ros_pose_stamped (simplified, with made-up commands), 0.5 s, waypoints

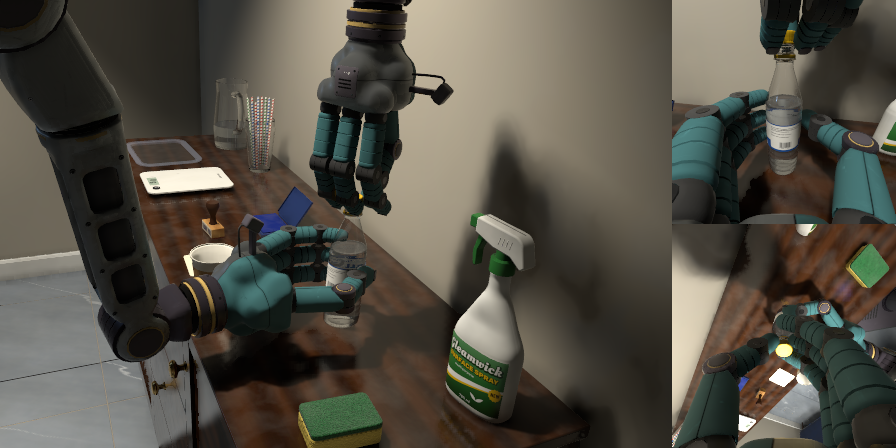R 882 -259 231, 0 0 -100, -98 21 0, 15, tips 0 -23 231, 37 0 231, 0 20 235, -37 14 234. L 882 -240 104, 83 -56 0, -56 -83 0, 50, tips 0 40 231, 37 -36 233, 0 -38 234, -37 -38 234. Camera 42 -506 548, 87 30 -39, 35 -94 6
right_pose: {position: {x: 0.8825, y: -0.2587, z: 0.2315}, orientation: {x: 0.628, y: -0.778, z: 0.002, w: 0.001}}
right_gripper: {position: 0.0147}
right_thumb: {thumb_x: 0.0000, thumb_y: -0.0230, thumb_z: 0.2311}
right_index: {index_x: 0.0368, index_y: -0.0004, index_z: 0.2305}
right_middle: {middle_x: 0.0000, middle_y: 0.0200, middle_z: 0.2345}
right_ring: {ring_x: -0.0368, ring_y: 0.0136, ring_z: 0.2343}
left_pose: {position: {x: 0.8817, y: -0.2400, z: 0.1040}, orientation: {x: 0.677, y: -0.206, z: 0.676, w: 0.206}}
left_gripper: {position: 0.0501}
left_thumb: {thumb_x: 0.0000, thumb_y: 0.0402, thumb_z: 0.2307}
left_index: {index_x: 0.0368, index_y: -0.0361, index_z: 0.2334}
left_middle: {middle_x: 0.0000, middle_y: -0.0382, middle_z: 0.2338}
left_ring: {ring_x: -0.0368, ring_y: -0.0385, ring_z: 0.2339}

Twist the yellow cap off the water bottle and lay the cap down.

right_pose: {position: {x: 0.8782, y: -0.3080, z: 0.2657}, orientation: {x: 0.628, y: -0.778, z: 0.001, w: 0.000}}
right_gripper: {position: 0.0003}
right_thumb: {thumb_x: 0.0000, thumb_y: -0.0089, thumb_z: 0.2251}
right_index: {index_x: 0.0369, index_y: 0.0000, index_z: 0.2307}
right_middle: {middle_x: 0.0000, middle_y: 0.0072, middle_z: 0.2295}
right_ring: {ring_x: -0.0369, ring_y: 0.0009, ring_z: 0.2292}
left_pose: {position: {x: 0.8819, y: -0.2402, z: 0.1038}, orientation: {x: 0.677, y: -0.205, z: 0.675, w: 0.206}}
left_gripper: {position: 0.0356}
left_thumb: {thumb_x: 0.0000, thumb_y: 0.0209, thumb_z: 0.2245}
left_index: {index_x: 0.0369, index_y: -0.0246, index_z: 0.2303}
left_middle: {middle_x: 0.0000, middle_y: -0.0291, middle_z: 0.2317}
left_ring: {ring_x: -0.0369, ring_y: -0.0290, ring_z: 0.2319}
